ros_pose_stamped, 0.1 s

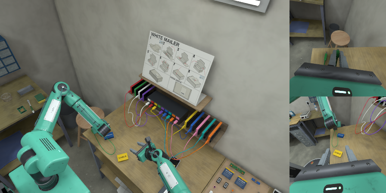R 499 -53 232, 0 88 -47, 100 0 1, 51. L 504 375 69, 19 79 -58, 98 -22 2, 11. Base. Camera 72 -541 1256, 52 50 -69, 69 -73 -1
right_pose: {position: {x: 0.4994, y: -0.0533, z: 0.2316}, orientation: {x: -0.604, y: -0.608, z: -0.365, w: 0.362}}
right_gripper: {position: 0.0507}
left_pose: {position: {x: 0.5036, y: 0.3746, z: 0.0688}, orientation: {x: -0.692, y: -0.559, z: -0.361, w: 0.280}}
left_gripper: {position: 0.0113}
base: {forward: 0.0000, left: 0.0000, turn_left: 0.000}

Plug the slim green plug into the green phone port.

right_pose: {position: {x: 0.4990, y: -0.0534, z: 0.2318}, orientation: {x: -0.605, y: -0.608, z: -0.365, w: 0.362}}
left_pose: {position: {x: 0.5051, y: 0.3610, z: 0.1115}, orientation: {x: -0.702, y: -0.550, z: -0.375, w: 0.251}}
left_gripper: {position: 0.0000}
